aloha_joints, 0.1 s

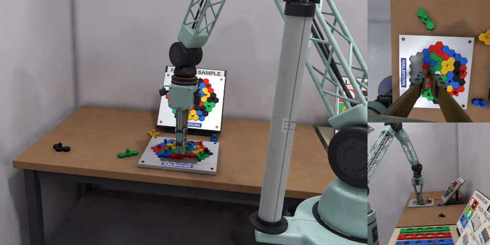R joints -47 34 119 0 27 -37, 474 475 48, 0 0 -100, 99 -11 0, 11. Torso joints 93. Base. Camera -825 350 609, 94 9 -34, 11 -99 5
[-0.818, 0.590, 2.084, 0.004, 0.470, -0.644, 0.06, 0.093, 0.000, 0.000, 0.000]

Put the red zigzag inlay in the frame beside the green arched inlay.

[-0.818, 0.590, 2.084, 0.004, 0.470, -0.644, 0.15, 0.094, 0.000, 0.000, 0.000]
